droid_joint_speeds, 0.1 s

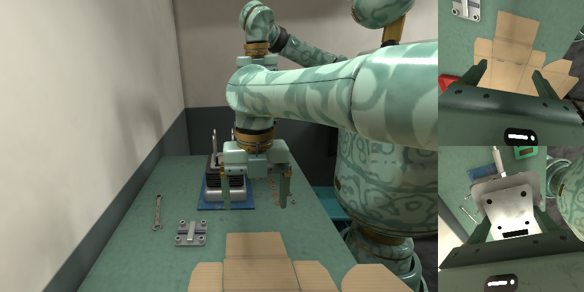R joints 128 16 -88 97 -101 118 -55, 411 -20 321, 0 0 -100, -99 -16 0, 88. L joints 139 66 -125 125 -107 100 -58, 399 300 183, -1 0 -100, -99 -15 1, 97. Torso joints 281. Base. Camera 380 678 458, 20 -90 -38, -98 -19 -6

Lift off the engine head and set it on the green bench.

[-0.02, 0.08, 0.11, 0.27, 0.04, 0.00, 0.22, 0.30, -0.02, -0.01, 0.00, -0.01, 0.00, -0.02, 0.00, 0.12, 0.003, 0.000, 0.000, 0.00]
